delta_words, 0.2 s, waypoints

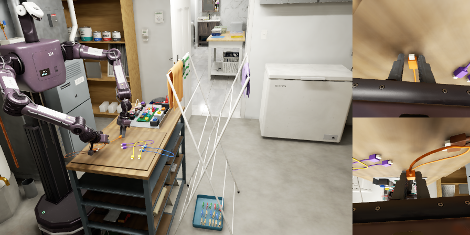R -453 771 1313, 19 65 74, -98 8 18, 15. L -395 823 1485, -22 96 -14, 53 -1 -85, 25. Base. Camera 848, -2 43 90, 100 4 0

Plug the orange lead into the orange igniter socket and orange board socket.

R right 0 close 15 L left 3 up 2 near 1 tipaway 6 tipright 10 B500500500
